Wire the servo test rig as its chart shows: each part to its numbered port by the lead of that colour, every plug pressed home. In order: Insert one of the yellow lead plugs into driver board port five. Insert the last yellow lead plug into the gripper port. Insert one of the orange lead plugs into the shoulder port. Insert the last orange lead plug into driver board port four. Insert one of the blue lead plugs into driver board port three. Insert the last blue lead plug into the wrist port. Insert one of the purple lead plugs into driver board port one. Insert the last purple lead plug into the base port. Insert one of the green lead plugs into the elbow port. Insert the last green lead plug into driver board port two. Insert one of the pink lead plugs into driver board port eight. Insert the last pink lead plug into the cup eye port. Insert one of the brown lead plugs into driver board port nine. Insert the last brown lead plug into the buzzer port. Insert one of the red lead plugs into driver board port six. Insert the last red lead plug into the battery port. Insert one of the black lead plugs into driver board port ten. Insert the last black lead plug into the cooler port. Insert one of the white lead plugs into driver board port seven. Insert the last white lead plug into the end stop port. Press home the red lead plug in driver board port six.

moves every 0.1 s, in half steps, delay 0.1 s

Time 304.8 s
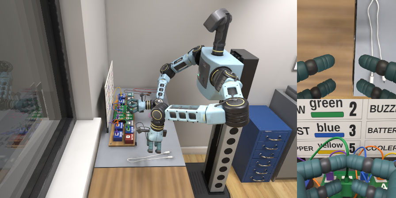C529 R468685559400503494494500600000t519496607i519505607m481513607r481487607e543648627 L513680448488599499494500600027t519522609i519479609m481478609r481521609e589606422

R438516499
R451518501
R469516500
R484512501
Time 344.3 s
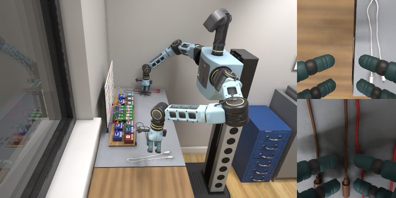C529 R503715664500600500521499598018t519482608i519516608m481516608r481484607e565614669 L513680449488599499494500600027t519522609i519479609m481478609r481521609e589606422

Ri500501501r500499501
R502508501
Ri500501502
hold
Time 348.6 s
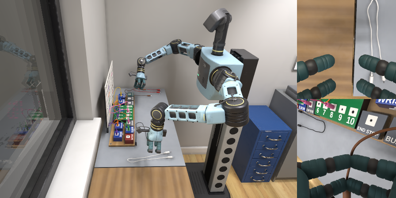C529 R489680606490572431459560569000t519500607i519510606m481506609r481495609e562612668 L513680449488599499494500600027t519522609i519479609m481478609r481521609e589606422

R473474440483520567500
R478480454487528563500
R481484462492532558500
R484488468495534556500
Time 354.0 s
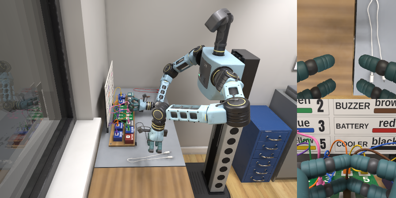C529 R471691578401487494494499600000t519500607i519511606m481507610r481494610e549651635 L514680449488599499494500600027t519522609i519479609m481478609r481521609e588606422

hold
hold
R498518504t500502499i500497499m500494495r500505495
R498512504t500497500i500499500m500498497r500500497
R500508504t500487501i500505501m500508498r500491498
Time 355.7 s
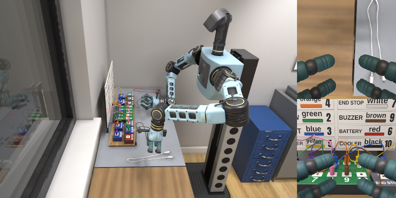C529 R494685579401489494494499600026t519479609i519521609m481522609r481479609e555649646 L513680449488599499494500600027t519522609i519479609m481478609r481521609e589606422

R522478504
R514488503
hold
hold
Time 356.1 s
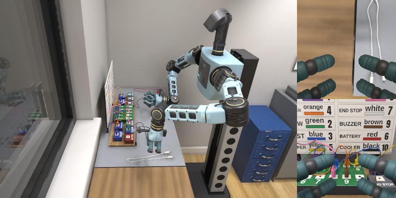C529 R498681579401489494494499600026t519479609i519521609m481522609r481479609e557647648 L513680449488599499494500600027t519522609i519479609m481478609r481521609e589606422

hold
B500501500
B499509500
B498522500
B497531499
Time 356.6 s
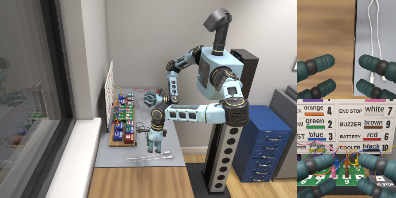C529 R499681579401488494494499600026t519479609i519521609m481522609r481479609e557648647 L513680448488599499494500600027t519522609i519479609m481478609r481521609e589606421

R503496488 B497530499
B498520500
hold
hold
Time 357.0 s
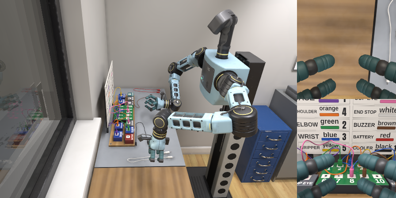C529 R501680565401488494494498600026t519479609i519521609m481522609r481479609e559648635 L515681434488599500494499600027t519522609i519479609m481478609r481521609e590606410

hold
hold
hold
hold
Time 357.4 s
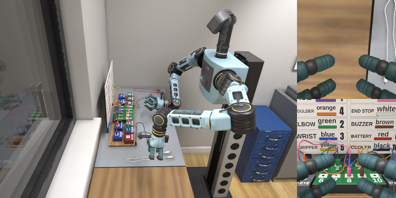C529 R500681568401488494494499600026t519479609i519521609m481522609r481479609e559647636 L514680437488599499494500600027t519522609i519479609m481478609r481521609e590606410

hold
hold
hold
hold
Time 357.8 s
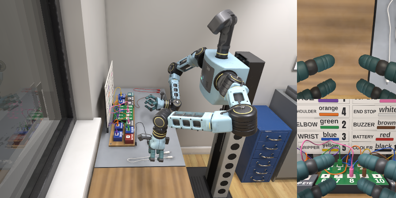C529 R501681567401488494494499600026t519479609i519521609m481522609r481479609e559648635 L515680436488599499494500600027t519522609i519479609m481478609r481521609e590606410

hold
R500496522501488498500t500501500i500499500m500499500r500501500
R501494549503472495500t500503498i500495497m500495497r500505497
R501496580503456490500t500503500i500497500m500497500r500503500
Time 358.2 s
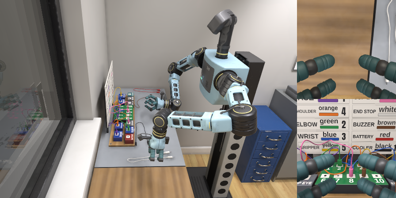C529 R500680567401488492492499600026t519479609i519521609m481521609r481479609e559647637 L515680436488599499494500600027t519522609i519479609m481478609r481521609e590606410

R501500603502446483500t500504498i500494497m500493497r500507497
R501506623503446475500t500499501i500501501m500501501r500500501
R500512633508454466500t500500501i500501501m500500501
R500516638514470458500
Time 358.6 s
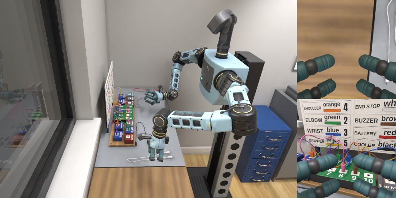C529 R500680583407497464464499593018t519483608i519516607m481516607r481484607e570628655 L515680436488599499494500600027t519522609i519479609m481478609r481521609e590606410

R498520637518484449500r500499501
R496522623524496445500
R496522605527502444500
R496516576525504454500
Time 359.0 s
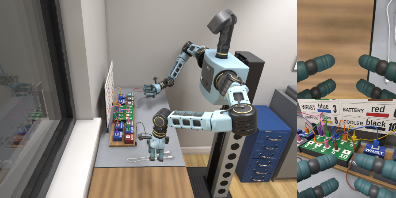C529 R500685606416527453452503587020t519482609i519518609m481518609r481482609e587613663 L515680436488599499494500600027t519522609i519479609m481478609r481521609e590606410

R499512553519504465500
R501510534515504474500
R502508523512500475500
R499508529513502473500
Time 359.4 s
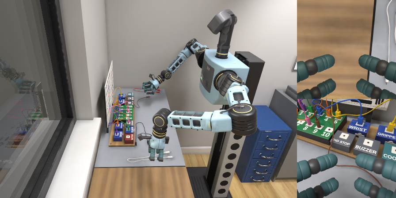C529 R499688618425552460455503589020t519482609i519518609m481518609r481482609e593609664 L515680436488599499494500600027t519522609i519479609m481478609r481521609e590606410

R498512537518504467500
R499516544524506460500
R497520547526506455500
R500522547527504449500
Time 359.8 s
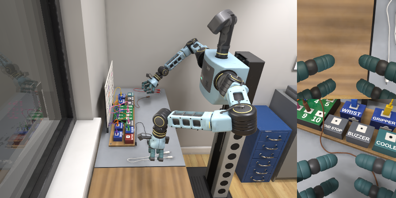C529 R499691623437570467456503590020t519482609i519518609m481518609r481482609e593608664 L515680436488599499494500600027t519522609i519479609m481478609r481521609e590606410

R501526547531504442500
R503532548533502436500
R503538548533502432500
R503542544531502435500
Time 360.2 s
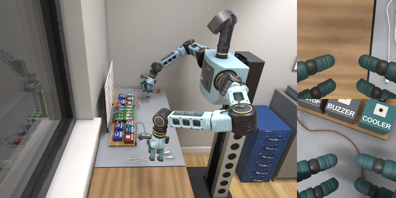C529 R500696633464592483459501591020t519482609i519518609m481518609r481482609e585611663 L515680436488599499494500600027t519522609i519479609m481478609r481521609e590606410

R504544533525502448500
R503540521518502462500
R504528511
hold
